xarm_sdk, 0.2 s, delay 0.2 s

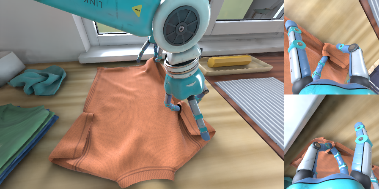R 550 -128 59, 12 -1 -99, -99 1 -12, 0, tips 0 -8 121, 75 0 122, 0 5 118, -75 0 122. L 323 -161 28, -1 -37 -93, 0 -93 37, 36, tips 0 25 123, 93 0 111, 0 -25 123, -96 0 108. Base. Head -8 45. Camera 158 -12 254, 70 -10 -71, -14 -99 0
right.set_servo_cartesian([550.5, -127.6, 58.6, -172.9, -0.4, -90.8])
right.set_gripper_position(0)
right.move_thumb(0.0, -8.0, 120.7)
right.move_index(75.2, 0.0, 122.0)
right.move_middle(0.0, 4.7, 118.4)
right.move_ring(-75.3, 0.0, 122.1)
left.set_servo_cartesian([323.5, -161.4, 28.2, 158.5, 0.6, -0.4])
left.set_gripper_position(244)
left.move_thumb(0.0, 24.9, 122.9)
left.move_index(93.2, 0.0, 111.2)
left.move_middle(0.0, -24.8, 122.8)
left.move_ring(-96.4, 0.0, 108.4)
base.move(0.0, 0.0, 0.0)
head.move(-8.0, 45.0)

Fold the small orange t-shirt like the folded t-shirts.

right.set_servo_cartesian([550.5, -127.5, 58.6, -172.9, -0.4, -90.8])
right.move_thumb(0.0, 16.7, 100.3)
right.move_index(75.5, 0.0, 121.7)
right.move_middle(0.0, -25.2, 88.6)
right.move_ring(-76.0, 0.0, 121.7)
left.set_servo_cartesian([323.2, -177.6, 26.0, 158.4, 0.5, -0.4])
left.set_gripper_position(142)
left.move_thumb(0.0, 19.4, 121.8)
left.move_index(95.6, 0.0, 108.9)
left.move_middle(0.0, -17.7, 121.2)
left.move_ring(-96.1, 0.0, 108.8)
base.move(0.2, 0.0, 0.0)
head.move(-8.2, 44.9)
